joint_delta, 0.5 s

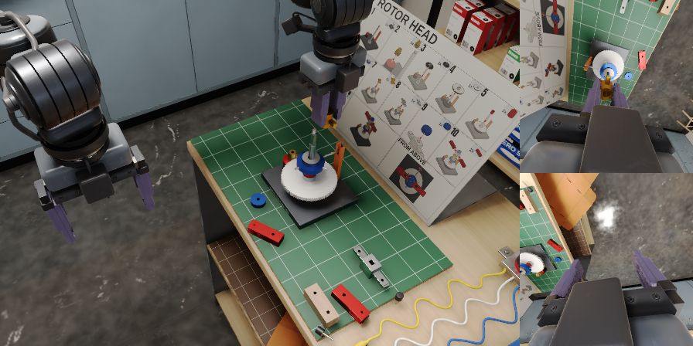R joints -17 7 -18 119 7 -101 12, 313 -168 1127, 0 0 -100, 0 -100 0, 94. L joints -31 5 -8 121 6 -89 9, 249 220 1082, 1 0 -100, 9 -100 0, 23. Torso joints 786. Base. Camera 728 -167 1619, -58 31 -75, 48 88 0

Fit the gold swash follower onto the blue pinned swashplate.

R500501500500500500501500 L480516479496486526491477 B500500500
